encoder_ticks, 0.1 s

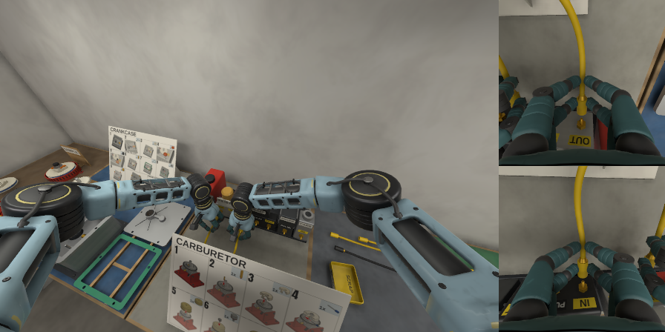R joints 83 5 -114 77 89 -60 0, 452 41 59, 1 9 -100, 29 95 9, 4, tips 19 -8 132, 19 12 132, -19 14 130, -19 -11 130. L joints 81 36 -110 87 88 -63 -56, 482 155 57, -4 -7 -100, 30 95 -8, 3, tips 19 10 132, 19 -9 132, -19 -12 131, -19 13 131. Torso joints 819. Base. Camera 139 3 677, 75 1 -66, 1 -100 0
2988,2106,755,2919,3063,1369,2047,4,19,-8,132,19,12,132,-19,14,130,-19,-11,130,2969,2454,802,3034,3053,1332,1411,3,19,10,132,19,-9,132,-19,-12,131,-19,13,131,819,0,0,2048

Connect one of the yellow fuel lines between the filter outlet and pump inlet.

2981,2101,762,2885,3072,1364,2015,0,19,16,118,19,-22,112,-19,-15,114,-19,16,114,2964,2430,812,2990,3066,1324,1390,0,19,-31,96,19,43,72,-19,38,77,-19,-38,77,819,0,0,2048
